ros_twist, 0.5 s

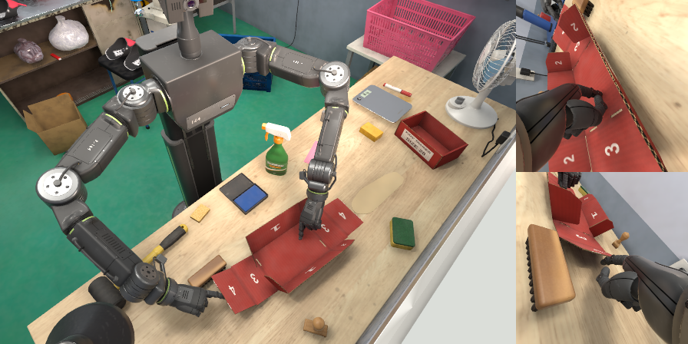R 560 -353 31, 12 11 -99, 72 68 16, 0, tips 28 66 79, 32 100 98, 5 34 53, -9 31 49, -19 31 46. L 584 57 20, 30 22 -93, -21 96 16, 0, tips 27 -66 79, 25 -96 101, 4 -34 54, -8 -32 50, -18 -32 46. Base. Camera 837 -388 919, -47 39 -79, 63 77 0

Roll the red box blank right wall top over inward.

right_twist: {linear: {x: 0.001, y: 0.010, z: 0.020}, angular: {x: 0.00, y: 0.00, z: 0.00}}
right_gripper: {position: 0.000}
right_thumb: {thumb_x: 0.000, thumb_y: 0.000, thumb_z: 0.000}
right_index: {index_x: -0.007, index_y: -0.005, index_z: 0.004}
right_middle: {middle_x: 0.000, middle_y: 0.000, middle_z: 0.000}
right_ring: {ring_x: 0.000, ring_y: 0.000, ring_z: 0.000}
right_little: {little_x: 0.000, little_y: 0.000, little_z: 0.000}
left_twist: {linear: {x: 0.001, y: 0.001, z: 0.000}, angular: {x: 0.00, y: 0.00, z: 0.00}}
left_gripper: {position: 0.000}
left_thumb: {thumb_x: 0.000, thumb_y: 0.000, thumb_z: 0.000}
left_index: {index_x: 0.000, index_y: -0.002, index_z: -0.002}
left_middle: {middle_x: 0.000, middle_y: 0.000, middle_z: 0.000}
left_ring: {ring_x: 0.000, ring_y: 0.000, ring_z: 0.000}
left_little: {little_x: 0.000, little_y: 0.000, little_z: 0.000}
cmd_vel: {linear: {x: 0.000, y: 0.000}, angular: {z: 0.002}}
